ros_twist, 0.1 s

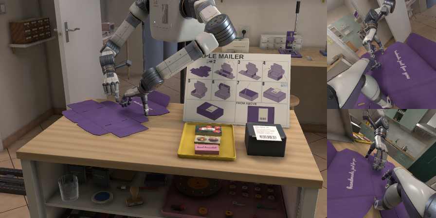R 462 87 27, 4 32 -95, 46 83 30, 44, tips 13 8 125, 15 90 125, 6 44 75, -10 40 66, -21 39 60. L 450 237 22, -8 -21 -97, -19 96 -19, 96, tips 14 13 122, 21 -106 124, 4 -107 125, -13 -107 121, -28 -104 102. Base. Camera 1211 1447 541, -56 -75 -34, -80 60 -1

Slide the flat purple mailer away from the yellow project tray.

right_twist: {linear: {x: -0.103, y: -0.066, z: 0.002}, angular: {x: 0.00, y: 0.00, z: 0.00}}
right_gripper: {position: 0.049}
right_thumb: {thumb_x: 0.000, thumb_y: 0.000, thumb_z: 0.000}
right_index: {index_x: 0.000, index_y: 0.000, index_z: 0.000}
right_middle: {middle_x: 0.000, middle_y: 0.000, middle_z: 0.000}
right_ring: {ring_x: 0.000, ring_y: 0.000, ring_z: 0.000}
right_little: {little_x: 0.000, little_y: 0.000, little_z: 0.000}
left_twist: {linear: {x: -0.084, y: -0.071, z: -0.002}, angular: {x: 0.00, y: 0.00, z: 0.00}}
left_gripper: {position: 0.096}
left_thumb: {thumb_x: 0.000, thumb_y: 0.000, thumb_z: 0.000}
left_index: {index_x: 0.000, index_y: 0.000, index_z: 0.000}
left_middle: {middle_x: 0.000, middle_y: 0.000, middle_z: 0.000}
left_ring: {ring_x: 0.000, ring_y: 0.000, ring_z: 0.000}
left_little: {little_x: 0.000, little_y: 0.000, little_z: 0.000}
cmd_vel: {linear: {x: 0.000, y: 0.000}, angular: {z: 0.00}}
